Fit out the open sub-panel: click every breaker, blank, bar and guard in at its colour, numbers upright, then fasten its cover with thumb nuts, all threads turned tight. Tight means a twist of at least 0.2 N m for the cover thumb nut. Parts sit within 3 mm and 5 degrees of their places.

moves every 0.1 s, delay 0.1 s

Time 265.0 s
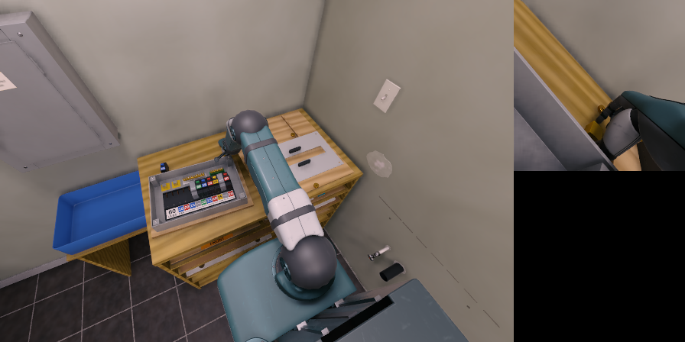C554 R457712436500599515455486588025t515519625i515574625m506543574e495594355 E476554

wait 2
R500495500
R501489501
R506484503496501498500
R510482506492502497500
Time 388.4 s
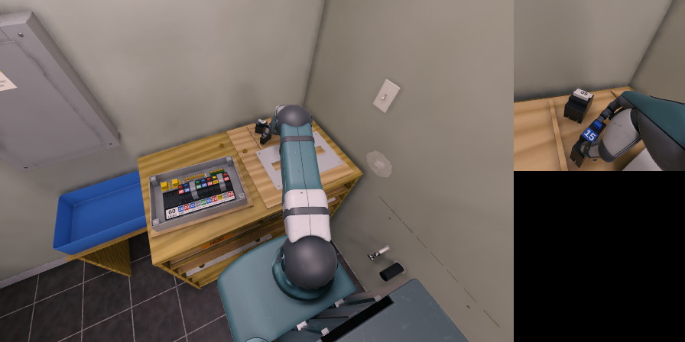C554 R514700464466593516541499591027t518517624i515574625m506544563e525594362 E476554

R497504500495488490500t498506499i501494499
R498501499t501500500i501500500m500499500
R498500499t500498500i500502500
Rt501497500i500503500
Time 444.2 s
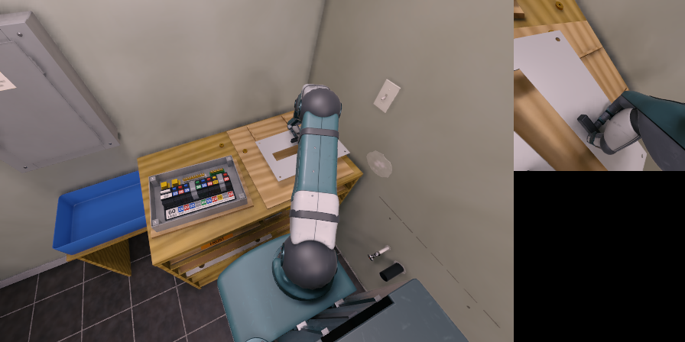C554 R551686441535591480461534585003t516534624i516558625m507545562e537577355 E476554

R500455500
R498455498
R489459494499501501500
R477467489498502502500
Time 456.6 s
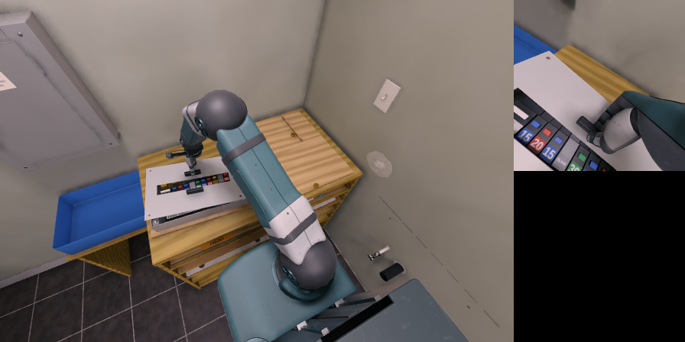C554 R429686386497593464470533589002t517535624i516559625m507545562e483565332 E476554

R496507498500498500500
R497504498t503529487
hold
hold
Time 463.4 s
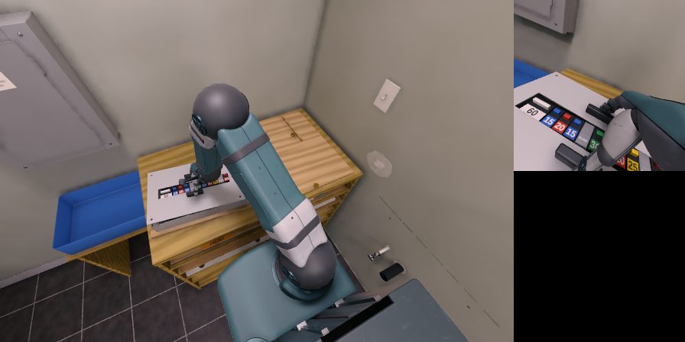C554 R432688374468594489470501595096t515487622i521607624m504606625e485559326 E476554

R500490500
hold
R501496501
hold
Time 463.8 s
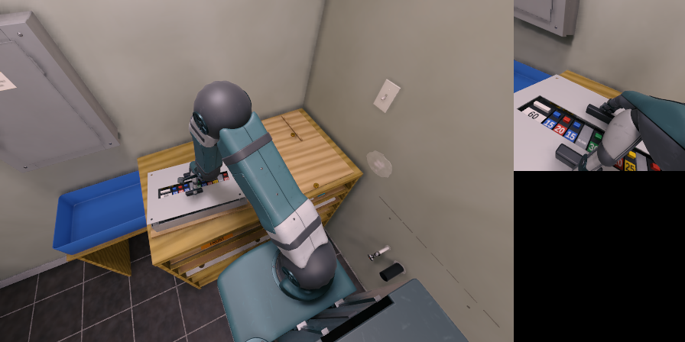C554 R432685374468594489470501595096t515487623i521607624m503607625e486557325 E476554

hold
R500494500501498499500
R499489500501497498500
R499486501500497497500t499531503m501484502
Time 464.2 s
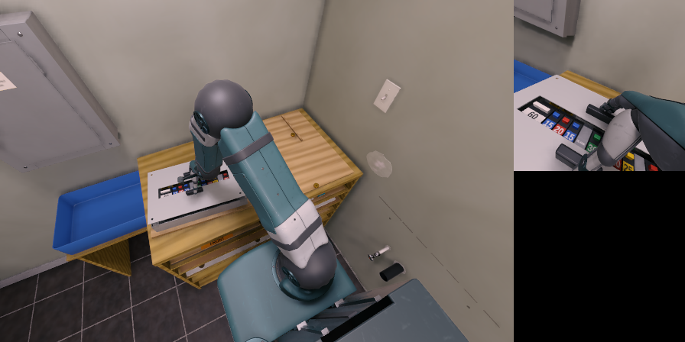C554 R432683374469594489469501595096t515488623i521607624m503607625e486556325 E476554

R499487501500497497500
R500492501
R500496500
hold
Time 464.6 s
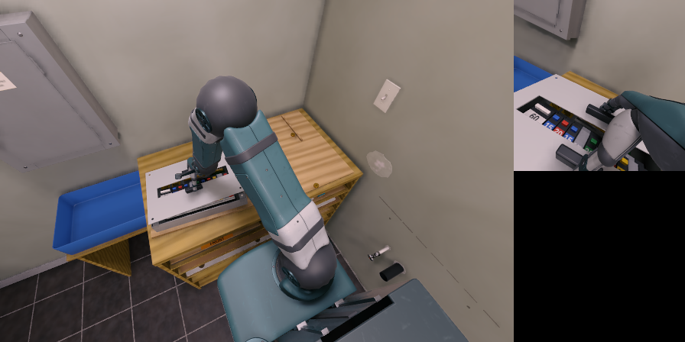C554 R432680374473595488466502594096t514488623i521607624m504607625e488553322 E476554

hold
R500503499
R501507499499501500500
R501509500
R501510500
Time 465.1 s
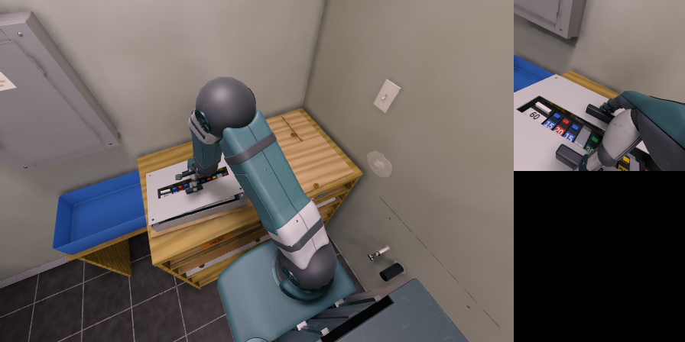C554 R432681374473595488466502594096t514488623i521607624m504607625e487554323 E476554

R501510500
R501510500
R502509500
R502507501
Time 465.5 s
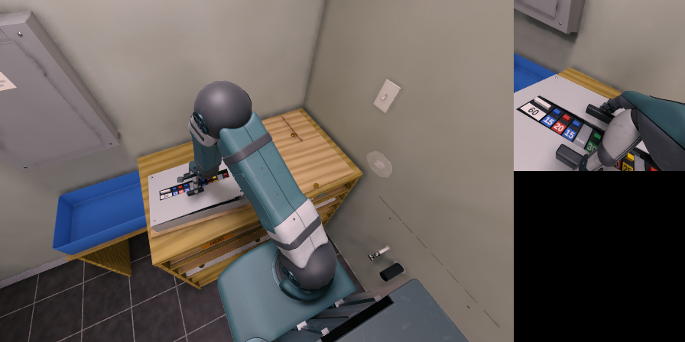C554 R432685374472595488467503594096t514488623i521607624m504607625e486557325 E476554

R501503501
R501501500t501530503m501483501
hold
hold
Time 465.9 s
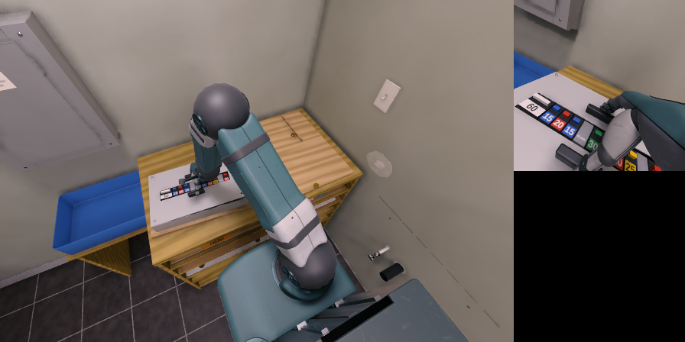C554 R432688374473595488467503594096t514488623i521607624m504607626e485559327 E476554

hold
hold
hold
R501499501500500499500
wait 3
R501501500
R501503500
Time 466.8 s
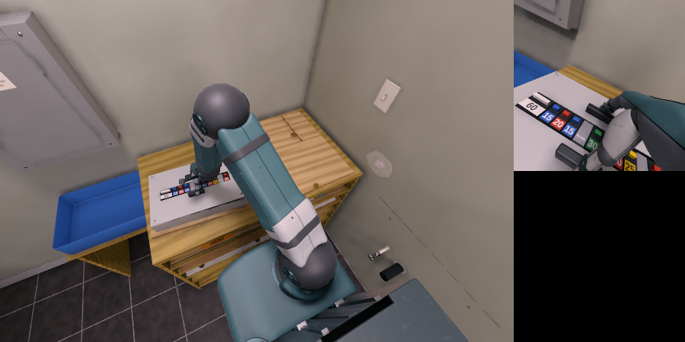C554 R433688374473595488467503594096t515488623i521607624m504607626e485559327 E476554

R501504500
R500504500
hold
hold
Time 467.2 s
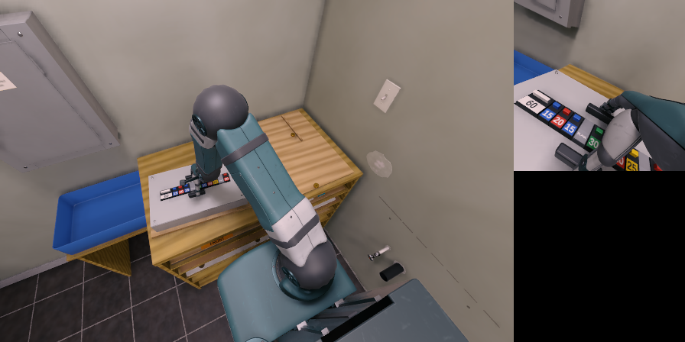C554 R433690374473595488467503594096t515488623i521607624m504607626e484560328 E476554

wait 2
R501500500500500500500t500521503i499482504m500487501
Rt500507502i500494502m500496501
Rt500499500i500501500m500501500
Rt500497499i500503498m500503498
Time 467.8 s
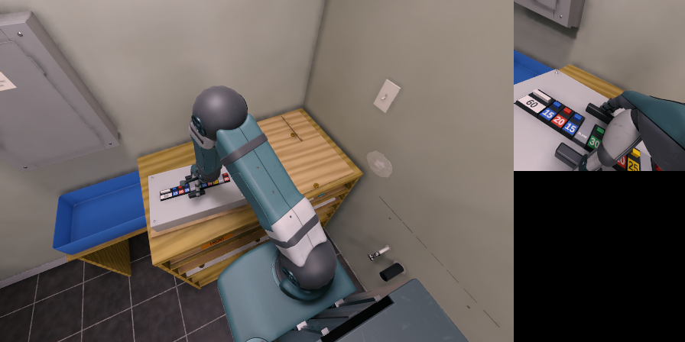C554 R433691374473595488467502594096t515487622i521608623m504607626e484560328 E476554

Rt500496499i500505497m500505497
Rt500490494i500512492m500512492
Ri500508495m500507495
Rt501495497i500502499m500503498
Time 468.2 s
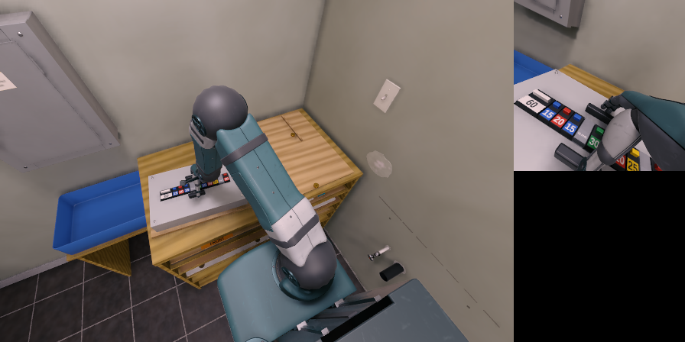C554 R433691374473595488467503594096t514481620i521613620m504613622e484560328 E476554

hold
Rt502502500
Rt500502500m500499500
hold
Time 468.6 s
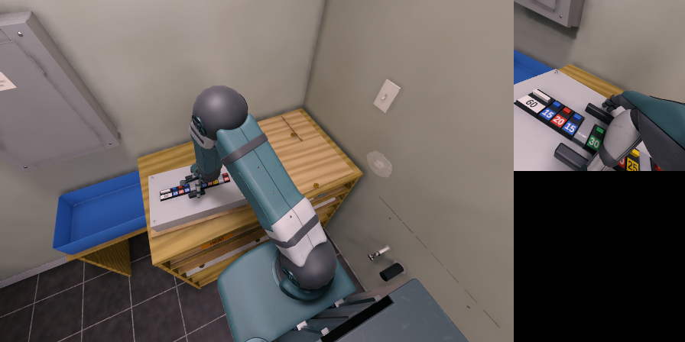C554 R433691374473595488467503594096t516477618i521615619m504616620e484560328 E476554

Rt501501500
Rt501500500
Rt500501500
R500499500t499500500
R500492500
R500484500
R500480500
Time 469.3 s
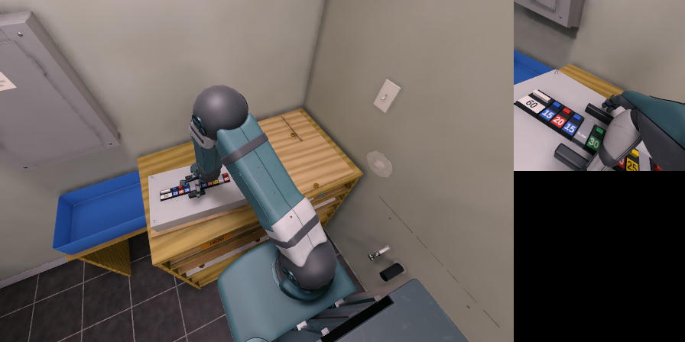C554 R433690374473595488467503594096t516479618i521615619m504615620e484559327 E476554

R500481500
R500488500
hold
hold
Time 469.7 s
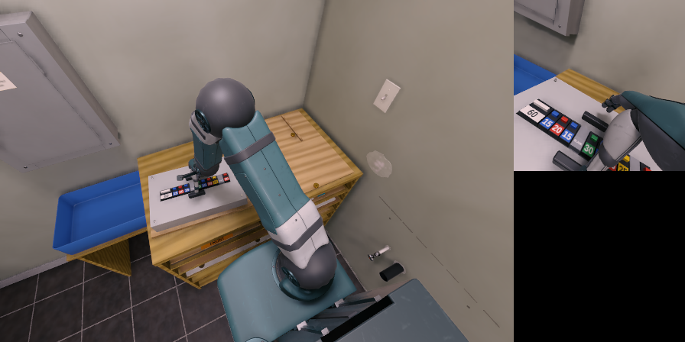C554 R433682374473595488467502594096t515479618i521615619m504615620e487555324 E476554

R500500500
hold
Rt500501501i500499501
Rt500503503i500496503m500497502
Rt500507504i500493504m500494504
Rt500509505i500492504m500492505
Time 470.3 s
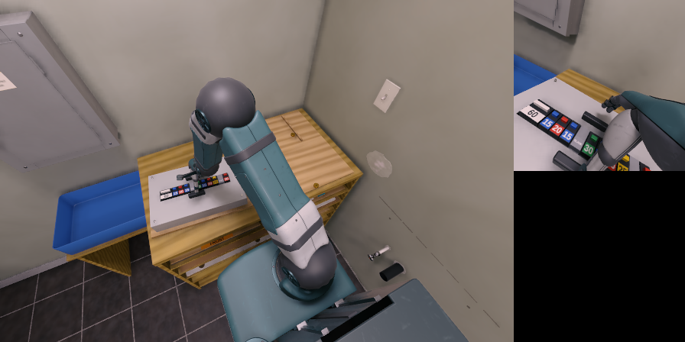C554 R433682374473595488467503594096t515480619i521614621m504614621e487554324 E476554

Rt500507503i500494503m500493504
Rm500496502
hold
hold
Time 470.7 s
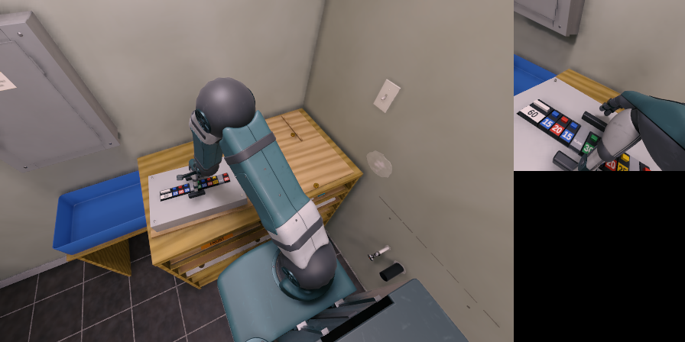C554 R433682374473595488467503594096t515488623i521606624m504607625e487554324 E476554

R502496508501500499500t500505501i500492501m500494500
R504494519501500498500t500511501i500484501m500488500
R508497536502501496500t500515501i500485501m500488500
R512503552503501495500t500513500i500488500m500488500
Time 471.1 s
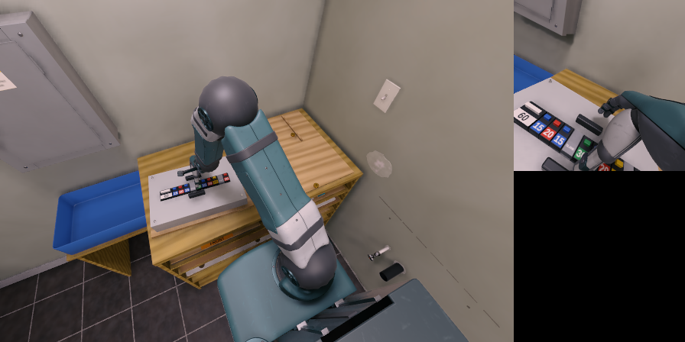C554 R434681380475596489467502594086t515495624i521594625m504599625e488554325 E476554

R514508562504501494500t500512500i500488500m500488500
R516511566504500494500t500513500i500488500m500488500
R517512567504499493500t500514500i500488500m500488500
R517512568504499493500t500512500i500495500m500488500
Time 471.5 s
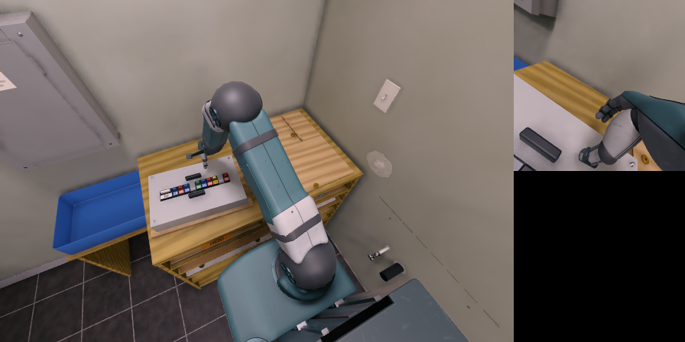C554 R439684405483598494467501595056t515511624i521580625m504584625e490563335 E476554

R516512568504498493500t500508500i500495500m500490500
R516513568504498493500t500502500i500496500m500495500
R517516567503497493500t500502500m500497500
R516520564503497494500t500506499i500495499m500497499
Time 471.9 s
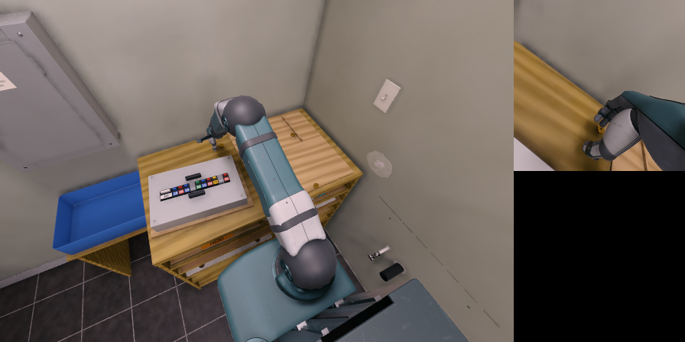C554 R446690434494600497464500593039t515520624i521573625m504574625e492578348 E476554

R513530554503497495500t500502500i500499500m500499500
R510537542503498496500t500510498i500493499m500496499
R507534524t500498500i500502500m500501500
R503525509i500502500
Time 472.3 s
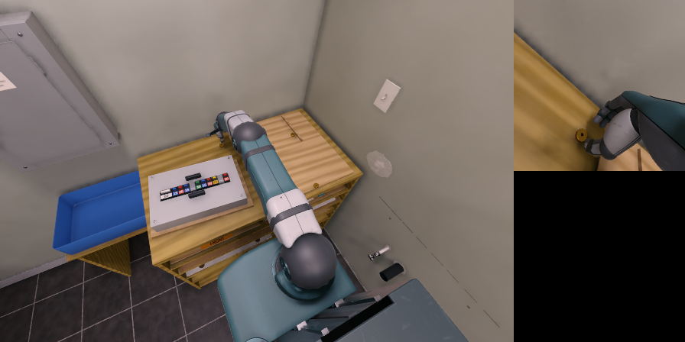C554 R451701453501600499461501592032t515524624i521570625m504572625e495605357 E476554

R500513502
R500505500
hold
hold
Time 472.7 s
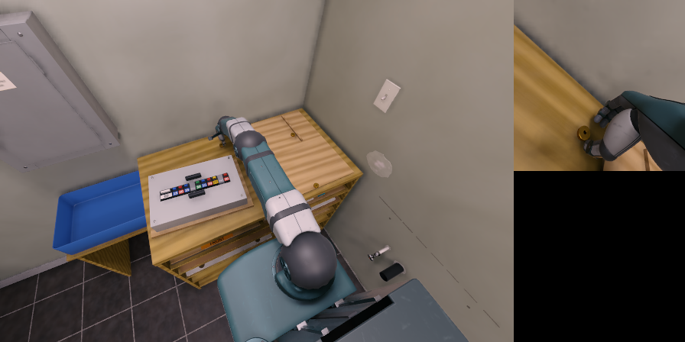C554 R451708455501600500461500592036t515522624i521572625m504573625e495614358 E476554

R495505497500499500500
R491511495500498500500
R493514496
R497513498500499500500
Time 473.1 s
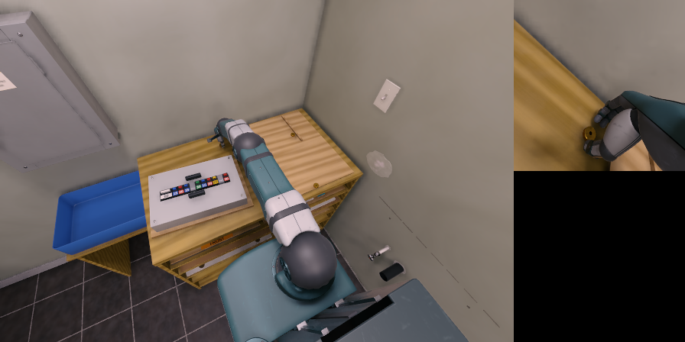C554 R450710454501600500460500592036t515522624i521572625m504573625e494616357 E476554

R500508499
hold
hold
Rt500504500i500496500m500496500
hold
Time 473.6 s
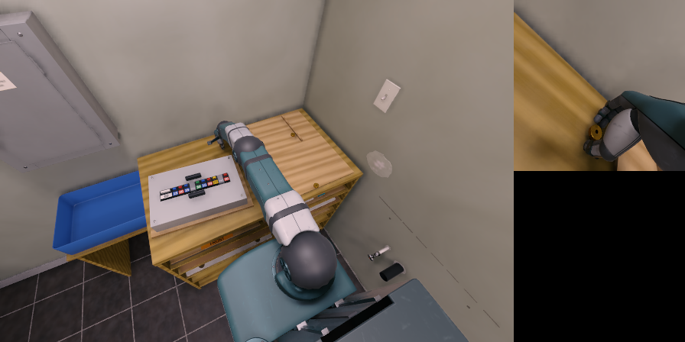C554 R449713454501600500459500591036t515522624i521572625m504573625e494619357 E476554

Rm500496500
Rt500503500i500496500m500496500
Rt500503500i500496500m500496500
Rm500496500
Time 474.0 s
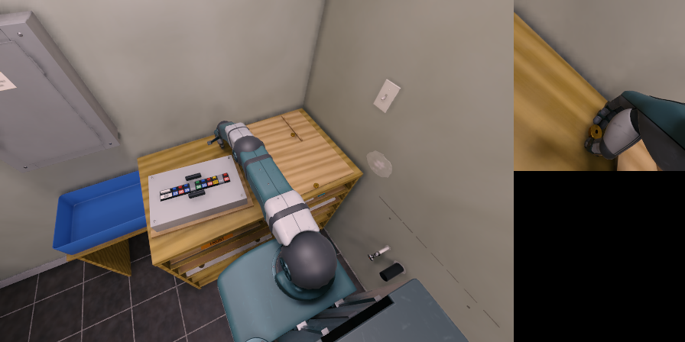C554 R449713454501600500459500591028t515525624i521568625m504569625e494619357 E476554

Rt500503500i500496500m500496500
Rt500503500i500496500m500496500
Rm500496500
Rt500499500i500501500m500501500
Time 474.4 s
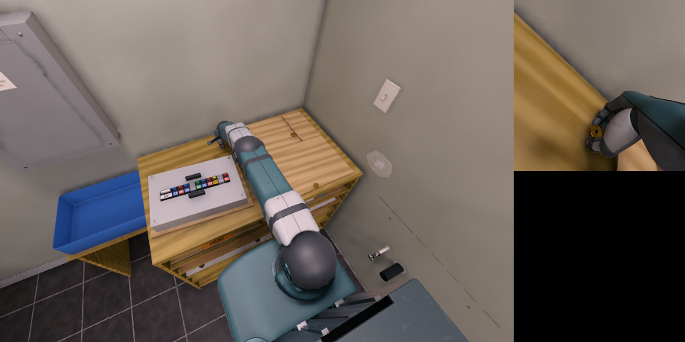C554 R449713454501600500459500591021t516528624i521564625m504564625e494619357 E476554

Rt500505499i500497499m500499499
Rt501512497i500494498m500498499
Rt501516496i500490497m500495498
Rt501514496
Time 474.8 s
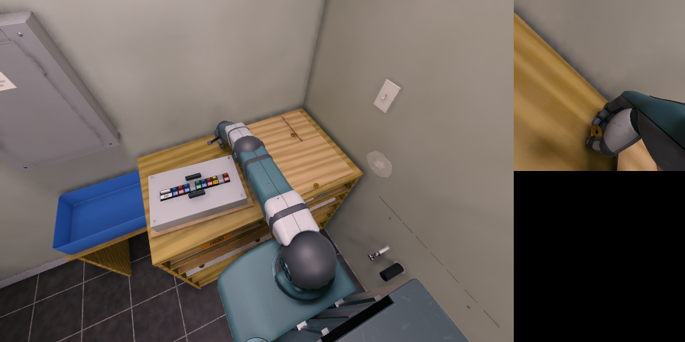C554 R449713454501600500459500591019t516529624i521563625m504563625e494619357 E476554

Ri499490497m500494498
Rt501513496
hold
R500499500t501514496
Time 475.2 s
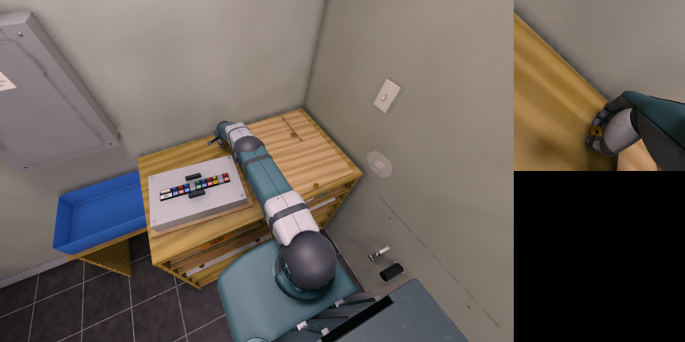C554 R449713454501600500459500591017t515530624i521562625m504563625e494619357 E476554

R500493500
R500486500
R500482500
R500483500
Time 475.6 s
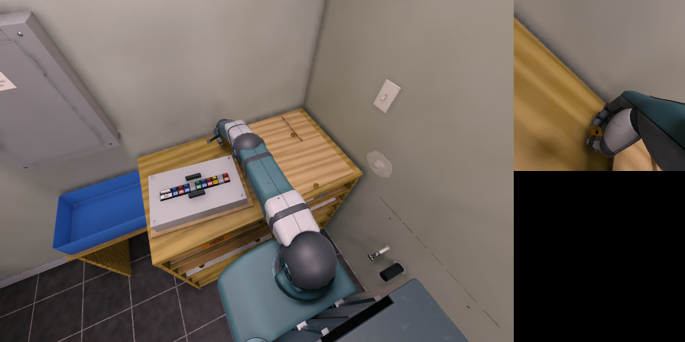C554 R449710454501600501459500591017t515530624i521561625m504563625e494616357 E476554

R500489500
R500495500
hold
hold
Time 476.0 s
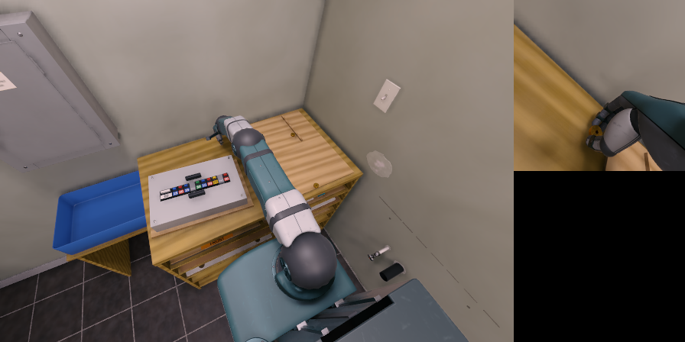C554 R449706454501600501459500591017t515530624i521561625m504563625e494611357 E476554

R502496494
R506492485
R511484472
R516478460
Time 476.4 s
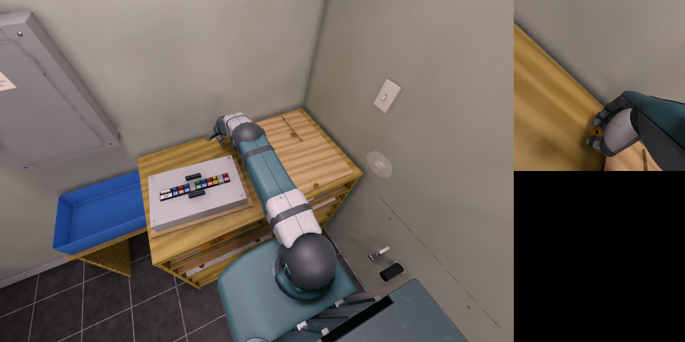C554 R451704450501600501459500591017t515530624i521561625m504563625e494605357 E476554

R519472450
R521471446
R521473447499499499500
R519477451
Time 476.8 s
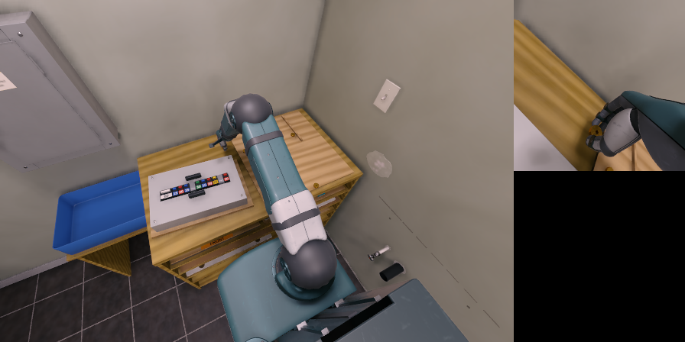C554 R457694432501600501459499591017t515530624i521561625m504563625e497579350 E476554

R514487464
R509496477
R504501490
hold
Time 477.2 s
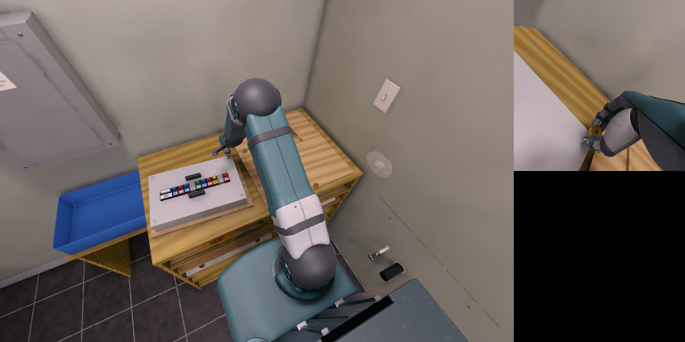C554 R464688416501600501458500591017t515530624i521561625m504563625e500565343 E476554

hold
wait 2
R500504499
R501509499
R501511499
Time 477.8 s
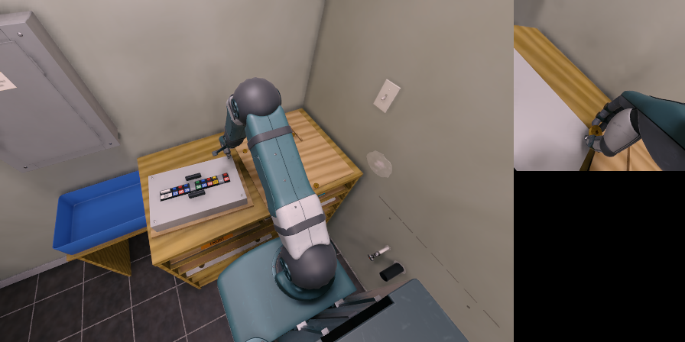C554 R464689415501600500458500591017t515530624i521561625m504563625e500565342 E476554

R500510500
R500506500
hold
hold
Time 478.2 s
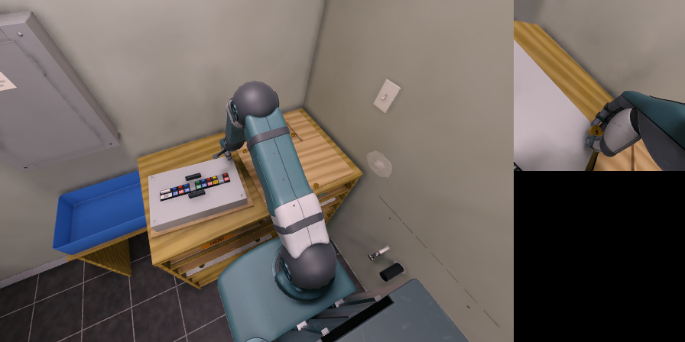C554 R464693415501600500458500591017t515530624i521561625m504562625e499568344 E476554

Rt501511497i500494498m500496499
Rt500504499i500498499m500499499
Rt500499500i500501500m500501500
Rt500497500i500503500m500503500
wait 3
Ri500502500m500501500
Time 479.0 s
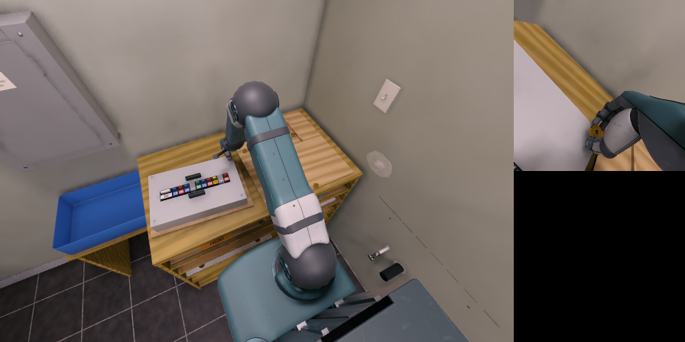C554 R464693415502600500458500591023t515527624i521565625m504566625e499568344 E476554

Rm500502500
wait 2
R490501496500500502500
R482502492499500503500i500501500
R486502490
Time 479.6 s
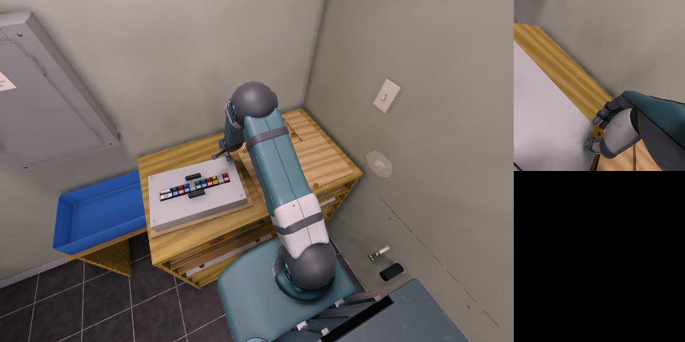C554 R463693415501600500458500591025t515527624i521567625m504567625e498568344 E476554

R498501492
R522500504501500498500
R538499516503500495500
R527500519
